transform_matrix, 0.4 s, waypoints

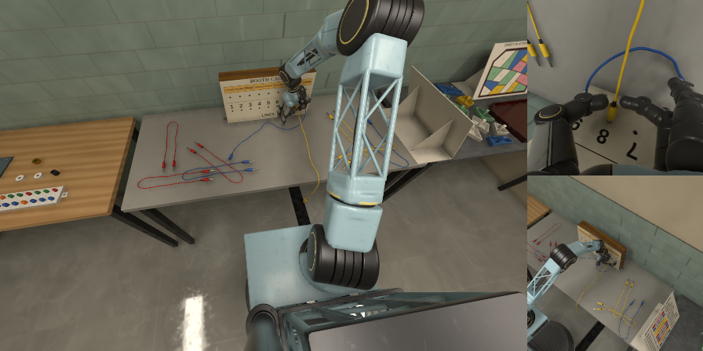R 836 -113 73, 19 -27 -94, -17 94 -31, 16, tips 0 -22 157, 30 96 176, 0 17 160, -30 96 175. Base. Camera 8 193 781, 52 -8 -85, -14 -99 0
matrix: -0.968 -0.165 0.189 0.836 -0.214 0.938 -0.275 -0.113 -0.132 -0.306 -0.943 0.073; gripper: 0.016; thumb: 0.000 -0.022 0.157; index: 0.030 0.096 0.176; middle: 0.000 0.017 0.160; ring: -0.030 0.096 0.175
base: 0.000 0.000 0.000

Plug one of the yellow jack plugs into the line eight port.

matrix: -0.968 -0.165 0.189 0.836 -0.213 0.938 -0.274 -0.114 -0.132 -0.306 -0.943 0.073; gripper: 0.015; thumb: 0.000 -0.019 0.158; index: 0.030 0.125 0.157; middle: 0.000 0.016 0.160; ring: -0.030 0.123 0.159
